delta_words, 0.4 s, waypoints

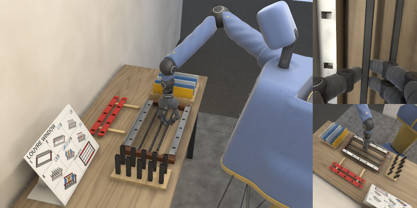R 106 1144 1533, 7 100 -2, -96 8 27, 7, tips 0 -15 176, 15 15 178, -15 15 178. Base. Camera 1213, 2 55 83, 100 -3 0

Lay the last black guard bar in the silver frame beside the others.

R right 7 down 12 near 2 tipnear 1 tipright 2 close 7t500512495i500488495m500488495 B500500500
